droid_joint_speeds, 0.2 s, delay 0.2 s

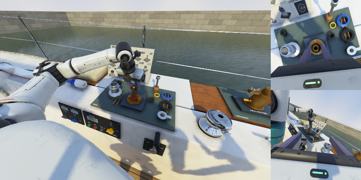R joints -33 30 69 129 -40 88 -65, 258 -301 275, 49 87 -7, 86 -46 21, 128. L joints 76 58 -66 112 -109 93 55, 510 292 136, 34 4 -94, 11 -99 -1, 40. Torso joints 307. Base. Head 33 40. Camera 141 46 496, 64 41 -65, 54 -84 0

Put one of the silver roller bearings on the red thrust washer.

[0.00, 0.00, 0.00, 0.00, 0.00, 0.00, 0.00, 0.00, -0.19, 0.01, -0.09, 0.00, -0.18, -0.21, 0.04, 0.73, 0.000, 0.000, 0.000, 0.00, 0.00, 0.00]
